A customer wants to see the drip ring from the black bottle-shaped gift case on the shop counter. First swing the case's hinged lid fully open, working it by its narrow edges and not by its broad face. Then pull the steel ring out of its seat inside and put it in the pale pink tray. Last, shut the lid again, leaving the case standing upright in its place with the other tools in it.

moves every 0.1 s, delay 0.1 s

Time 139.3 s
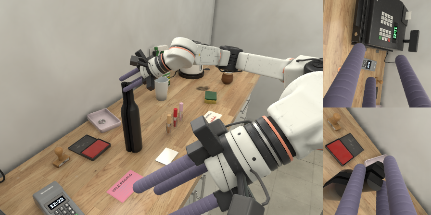C531 R465598448420555522447417515032e576592507 L496575305417556494444417496052e637511272

R501508500
R500508500
hold
hold
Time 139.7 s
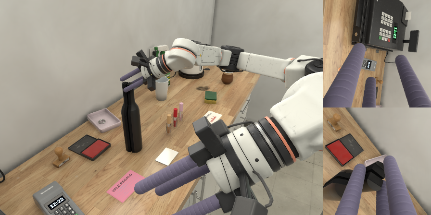C531 R466598448419555522447416514032e576592507 L496575305417556494444417496052e636511272

hold
hold
hold
hold
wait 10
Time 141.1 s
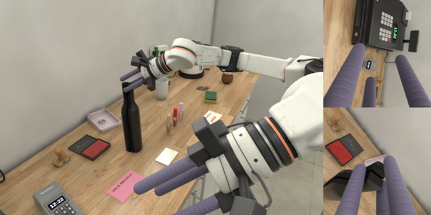C531 R466598448419555522447416514032e576592507 L496575305417556494444417496052e636511272

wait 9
R500500500500500500500
hold
hold
hold
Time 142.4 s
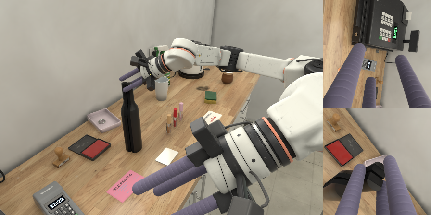C531 R465598448419555522447416514032e576592507 L496575305417556494444417496052e636511272

hold
R502498499
hold
hold
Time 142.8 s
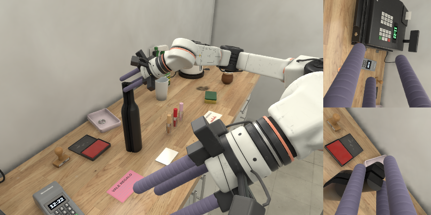C531 R465598448419555522447416514032e576592507 L496575305417556494444417496052e637511272

hold
hold
R502498499500500500516
hold
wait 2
